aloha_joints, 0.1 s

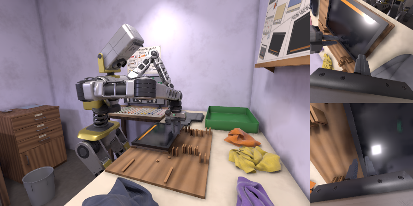R joints 93 10 -105 89 -87 76 -5, 423 18 61, 0 0 -100, -99 12 0, 22. L joints -29 144 -10 126 -155 -25 145, 354 226 113, 15 -57 -81, -21 78 -58, 0. Torso joints 357. Base. Camera 551 -804 401, -28 94 -20, 96 28 -4
[-0.514, 2.521, -0.170, 2.197, -2.705, -0.441, 2.527, 0.00, 1.617, 0.166, -1.829, 1.545, -1.515, 1.319, -0.089, 0.20, 0.357, 0.000, 0.000, 0.000]

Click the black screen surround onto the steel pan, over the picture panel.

[-0.614, 2.494, -0.085, 2.210, -2.684, -0.351, 2.488, 0.00, 1.663, 0.236, -1.818, 1.659, -1.503, 1.344, 0.021, 0.00, 0.357, 0.000, 0.000, 0.000]
